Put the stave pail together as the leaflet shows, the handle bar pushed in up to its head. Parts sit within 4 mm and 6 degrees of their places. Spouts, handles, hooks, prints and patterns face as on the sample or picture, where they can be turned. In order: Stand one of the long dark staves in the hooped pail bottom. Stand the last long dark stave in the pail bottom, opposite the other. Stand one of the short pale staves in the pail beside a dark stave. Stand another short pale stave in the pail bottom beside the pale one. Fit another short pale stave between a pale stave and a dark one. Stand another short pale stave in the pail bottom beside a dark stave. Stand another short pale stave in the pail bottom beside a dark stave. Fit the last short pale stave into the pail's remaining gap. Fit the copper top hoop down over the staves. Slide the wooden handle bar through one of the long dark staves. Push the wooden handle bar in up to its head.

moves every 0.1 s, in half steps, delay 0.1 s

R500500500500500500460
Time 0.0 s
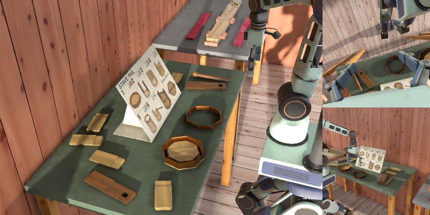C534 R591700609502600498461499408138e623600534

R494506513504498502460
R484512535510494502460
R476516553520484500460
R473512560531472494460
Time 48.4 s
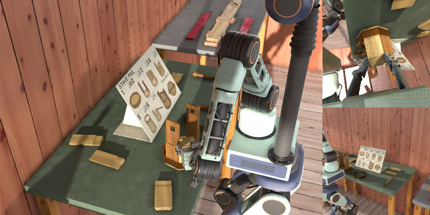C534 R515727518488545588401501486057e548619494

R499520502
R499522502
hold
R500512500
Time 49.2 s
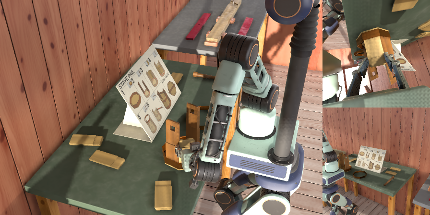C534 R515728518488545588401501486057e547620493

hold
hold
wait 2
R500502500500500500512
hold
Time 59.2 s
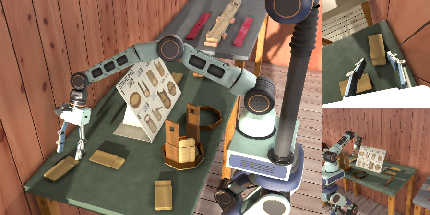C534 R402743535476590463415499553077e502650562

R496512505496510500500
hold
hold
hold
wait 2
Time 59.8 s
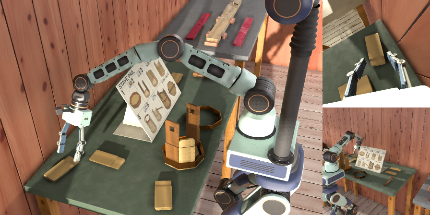C534 R402745536473588462419500558077e502651564

hold
R501514498
R501526498
R501532498
R500526500500502500500
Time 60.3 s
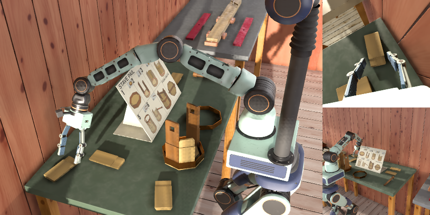C534 R402748535473588462418500558077e502652564

R500516500
hold
R500500500
hold
R500500500500500500460
R500500500500500500460
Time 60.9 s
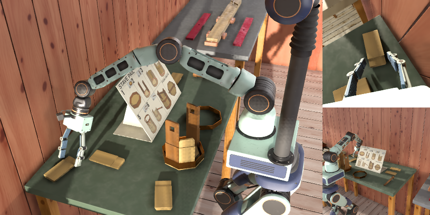C534 R402751535473588462419500559077e501653564

R500500500500500500460
R500500500500500500460
R500500500500500500460
R500500500500500500490
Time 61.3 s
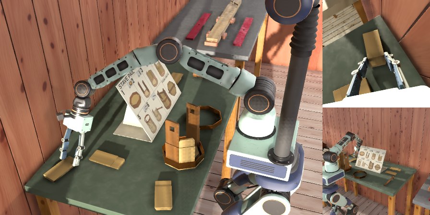C534 R402751535473588462419500559058e501653564

R501498498500500500490
R508478488503500499490
R520456474507498499500
R542442451516494498500
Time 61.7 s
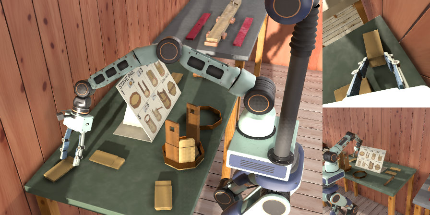C534 R402749534473589462419500559057e502651563

R560440431524492495500e537414433
R572446418530488496500e543416419
R578454419535482496500e546426409
R579462422537478497500e546440409
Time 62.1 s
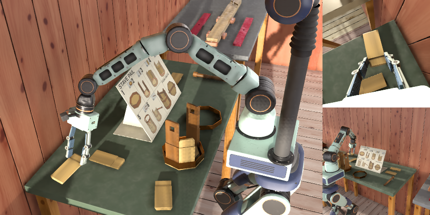C534 R414737521476594476416492553057e510634550

R578464424537476495500
R579470428537474497500
R579472428538472498500
R577476432538472498500
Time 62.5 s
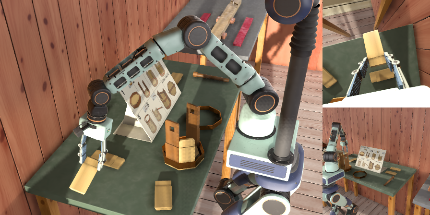C534 R432729505480598498408481533057e520622531

R577476432538470498500
R575480437538470499500
R574480439539468500500
R574482439539468500500
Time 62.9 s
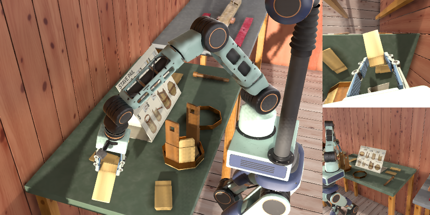C534 R448724491478595522403476506057e530618517

R572482443537468501500
R569484445537468501500e530504454
R569486445539466502500
R568488447538466504500
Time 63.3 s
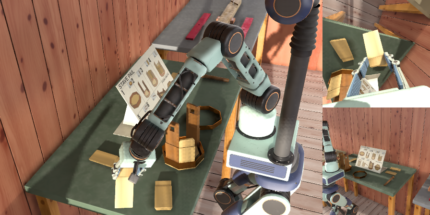C534 R464720478468585541406477475057e539617505

R567486449537466506500
R565488453537468506500
R562490456539468507500
R555490461536470508500
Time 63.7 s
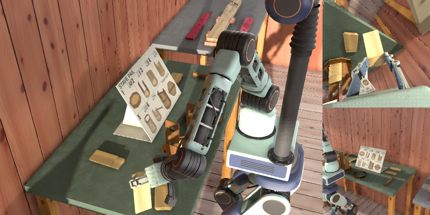C534 R479717467452570553417485446057e546620494

R545492468531472510500
R532494477525478509500
R522498486519484506500
R510500493510492502500
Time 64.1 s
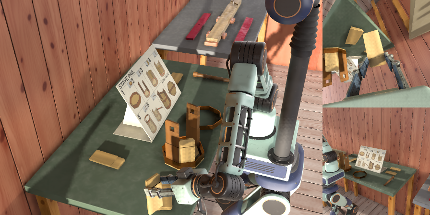C534 R489715460437553556431495427057e553623486

R503500499
R500500500500500500500
R500500500
hold
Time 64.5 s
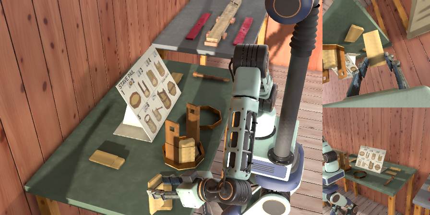C534 R490715459434549556434497425057e554624484

B499498500
B498494500
B497490500
B496486500
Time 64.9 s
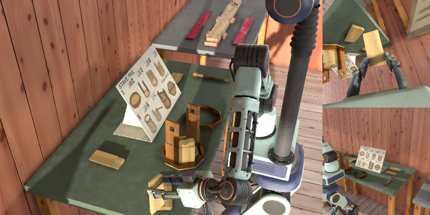C534 R491715460434549556434498425057e555624485

B494482500
B493478500
B492475500
B492472500
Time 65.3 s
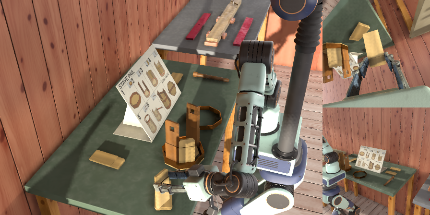C534 R496715466434549556434497425057e560624491

B491469500
B490467500
B490465499
B489464499
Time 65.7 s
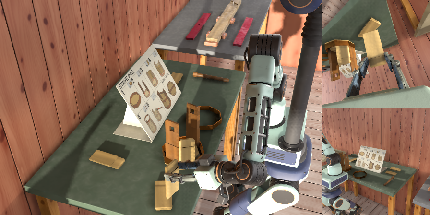C534 R504715477434549556434497425057e569624502

B489463500
B488462500
B489462500
B489462500
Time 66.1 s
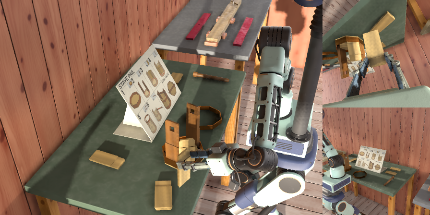C534 R515715490434549556434497425057e579624515

B489463500
B489464500
B490466500
B491468500
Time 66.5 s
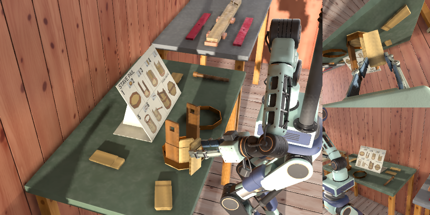C534 R526715503434549556434497425057e590624528

B491471500
B492474500
B493477500
B494480500
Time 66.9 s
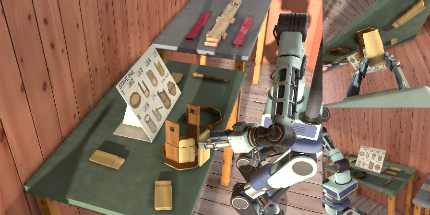C534 R534715513434549556434497425057e599624539

B495484500
B496488500
B498493500
B499497500
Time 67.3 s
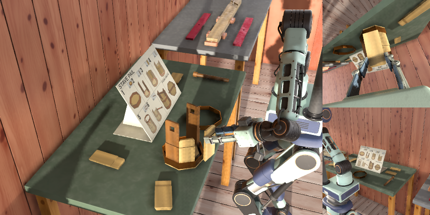C534 R539715519434549556434497425057e603624545

hold
hold
hold
R495504502506494505500
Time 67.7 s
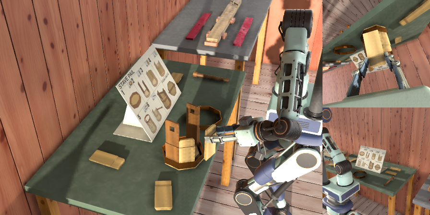C534 R540715520434549556434497425057e604624545

R488508503512488508500
R481512507510490507500
R479510512505496504500
R483508512502498501500
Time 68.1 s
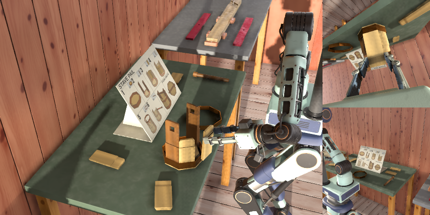C534 R537716521429543555439500421057e604626543

R490504507
hold
hold
hold
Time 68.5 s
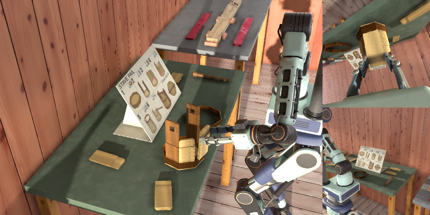C534 R535717522428542555439500420057e603626543

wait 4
R490504513
R480506526
R479506523
R486506511
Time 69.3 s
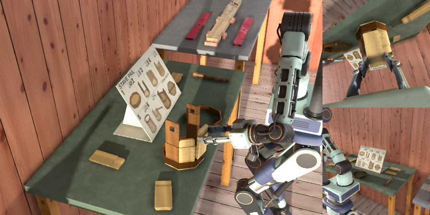C534 R533718525428542555439500421057e602625544

R494510504
R499514502
R500516500
R501518498
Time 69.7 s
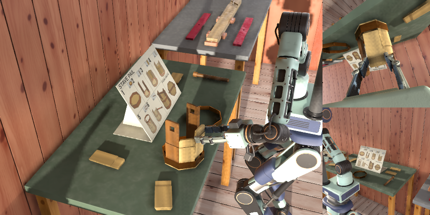C534 R531720527428542555439500421057e601626544

R503520499
R503518499
R503512499
hold
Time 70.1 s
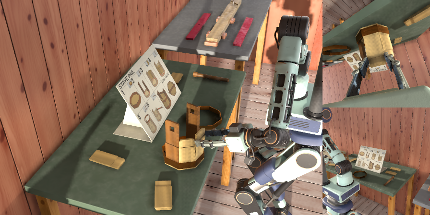C534 R531724526428542555439500421057e601628542

hold
hold
R497510503497500497500
R491516505494500493500
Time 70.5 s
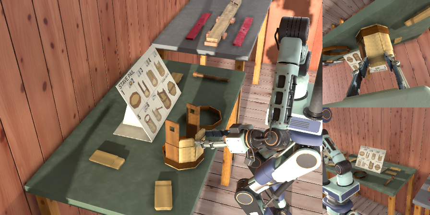C534 R531725526428542555439500420057e601629542

R493520506
R497522503497500497500
R497524501499500497500
R499522502
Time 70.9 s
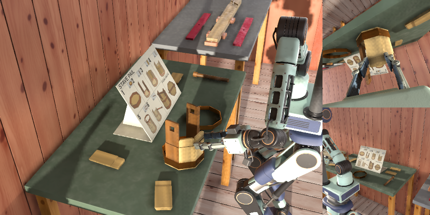C534 R530728527429545554439500420057e599629542

R499522502
hold
R499514502
R501504503
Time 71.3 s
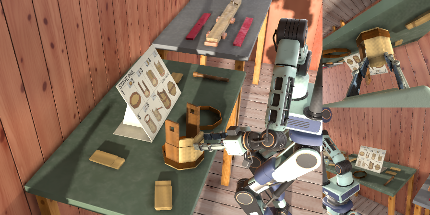C534 R530728527429544555439500420057e599630541

R501502503
hold
R502502501
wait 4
R502502501500502500520
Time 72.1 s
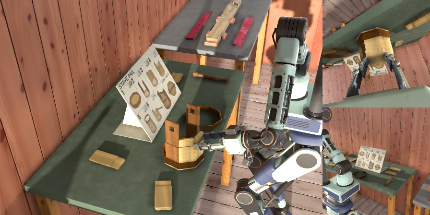C534 R530728527429545554440500420057e599629542

hold
hold
hold
hold
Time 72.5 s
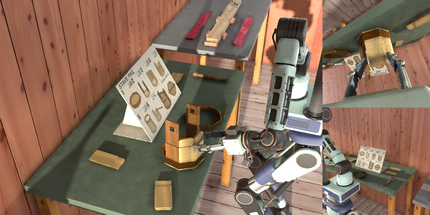C534 R530729527429545554439500421078e599629542

hold
R505498489497502497500
R512498468492506494500
R507500450483512488500
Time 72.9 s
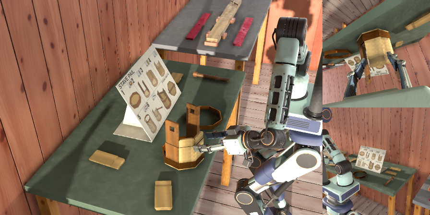C534 R531728526431547554438500422077e599629542

R492508439473522481500
R474514440466528478500
R465518442465530475500
R459518451464530477500
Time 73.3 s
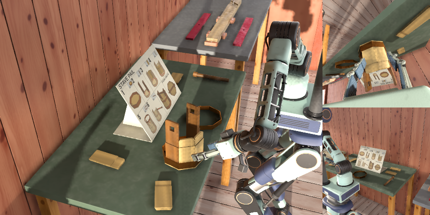C534 R529730513448567553425494434077e594632542

R455518458463530479500
R451518463463532479500
R449518468463532479500
R444518473463534481500
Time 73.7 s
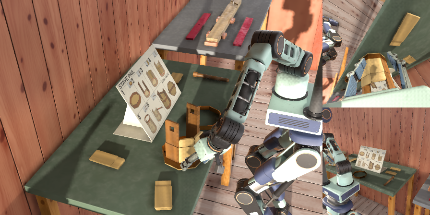C534 R519734503473586543410494456077e582640543

R442518478464534484500
R438520483463534485500
R434520490461532489500
R430518499460530491500
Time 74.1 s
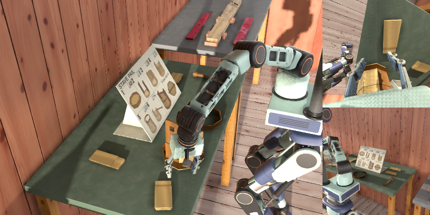C534 R506738498493597521402497482077e569651548

R430520508463526494500
R441526513471520496500
R461528509479512497500
R478524505488506501500
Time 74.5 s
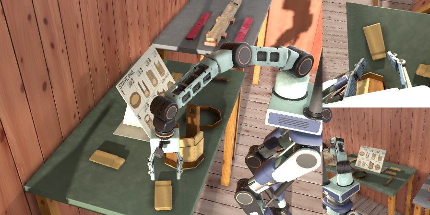C534 R493742500500600498400500500077e559657557

hold
R500502500
hold
hold
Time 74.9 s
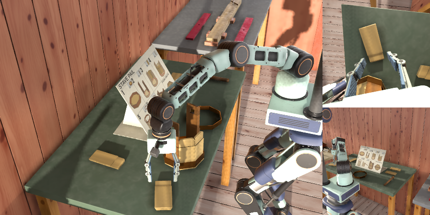C534 R491745500499600495400499502077e557657560

hold
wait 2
R500514504
R501528507501498498500
R502532505
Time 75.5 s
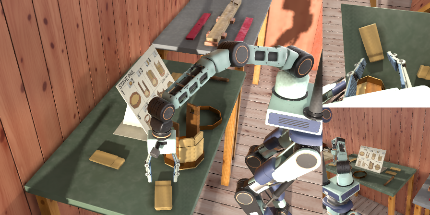C534 R491746501499600495400499502077e557657560

R500526500e492514503
R500514500
hold
hold
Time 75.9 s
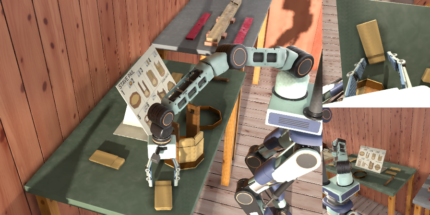C534 R492752501500600495400500501077e555660561

hold
R500500500500500500460
R500500500500500500460
R500500500500500500460
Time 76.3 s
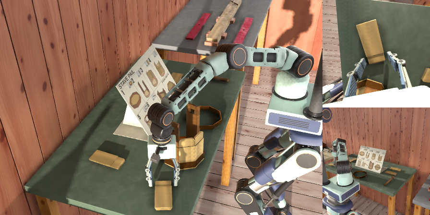C534 R492751501500600495400500501074e555659561

R500500500500500500460
R500500500500500500460
R500500500500500500490
R501498498500500500490
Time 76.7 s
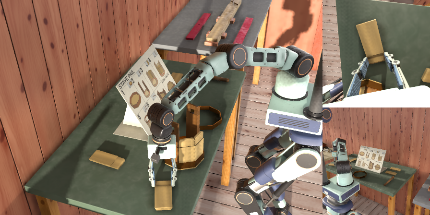C534 R491751501500600495400500501057e555659561

R502480490498494499490
R503458479494484499500
R506444463488470503500
R512442453484460506500
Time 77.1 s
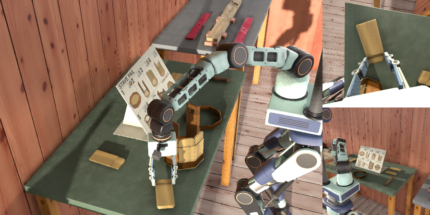C534 R492745498500600492400500492057e556659561

R520446450481456507500
R524454452478456510500
R528460458476458513500
R532464464477458516500
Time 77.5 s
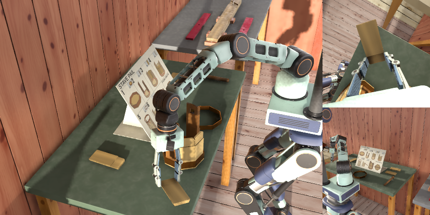C534 R496735487499597477408490461057e558651564

R535468467477460518500
R537474471475464522500e507454558
R541478477474466523500
R546478481475468526500
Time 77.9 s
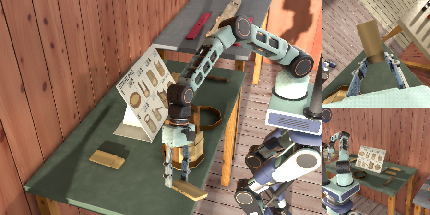C534 R505728481493591459427467440057e560640574

R548482486476474529500
R550488492475476531500
R549490498477480531500
R549492503478484534500
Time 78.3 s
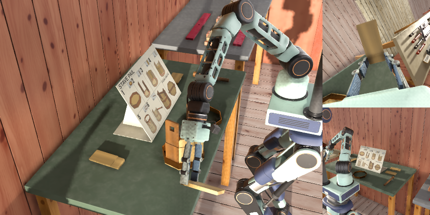C534 R515725478483579441450442436057e564630586

R550494507483488534500
R549498513486492535500
R547498517491496535500
R544498520492500536500
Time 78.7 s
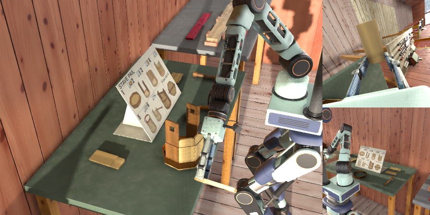C534 R526724481469564430473423442057e573620588

R536496523497502536500
R530496527500504535500
R523496526504506530500
R517498521505506524500
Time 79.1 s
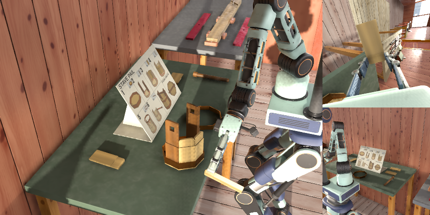C534 R534723486453552429494417444057e589613577

R508498510502504514500
hold
hold
hold
hold
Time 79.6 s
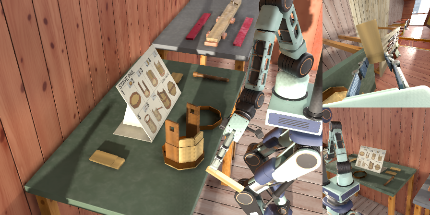C534 R535723488447549431500418443057e593612573

B500497500
B500490500
B500483500
B501477500
B501473500
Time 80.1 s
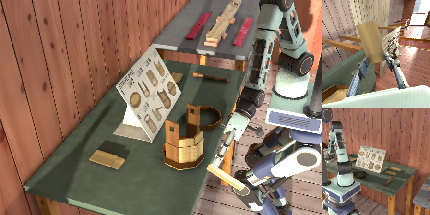C534 R537723492447549431499418443057e595612577

R499500502 B501469500
B501467500
B501466500
B501468500
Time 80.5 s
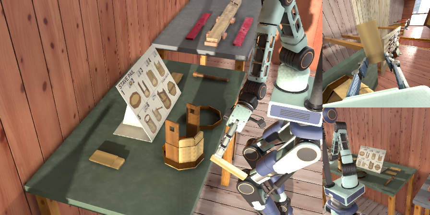C534 R541723504447549431500418443057e599612589

B500471500
B500475500
B501480501
B501486501
